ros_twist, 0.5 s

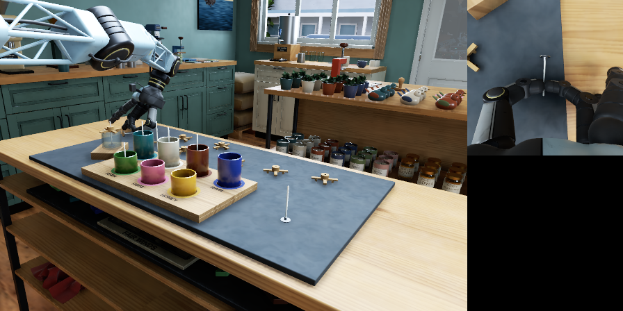R 807 367 19, -51 9 -86, 11 99 5, 0, tips 0 -13 158, 30 117 163, 0 7 160, -30 114 166. Camera -6 -642 365, 77 54 -32, 58 -81 3

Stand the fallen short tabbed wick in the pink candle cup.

twist: {linear: {x: -0.002, y: -0.002, z: 0.007}, angular: {x: -0.01, y: -0.21, z: 0.00}}
gripper: {position: 0.000}
thumb: {thumb_x: 0.000, thumb_y: 0.000, thumb_z: 0.000}
index: {index_x: 0.000, index_y: -0.007, index_z: 0.005}
middle: {middle_x: 0.000, middle_y: 0.000, middle_z: 0.000}
ring: {ring_x: 0.000, ring_y: -0.003, ring_z: 0.001}
